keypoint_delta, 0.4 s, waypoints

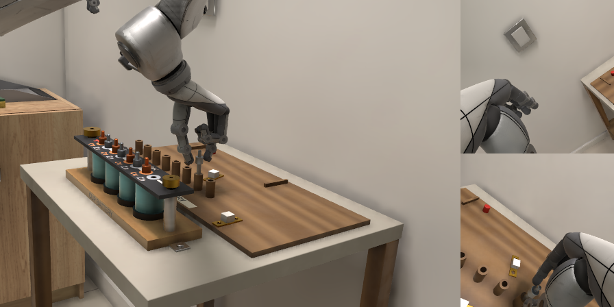R -39 268 894, 3 100 2, 82 -3 58, 11, tips 15 31 134, 17 70 136, 7 47 80, -11 43 71. L -365 38 1231, 0 100 0, -81 0 -59, 104, tips 9 10 133, 25 -112 135, 6 -113 135, -11 -113 131. Base. Camera 343, 2 28 96, 100 -7 0

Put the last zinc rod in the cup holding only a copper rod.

R501500500507499506491500495t501506500i501491500m500500500r500500500 L500500500 B500500500
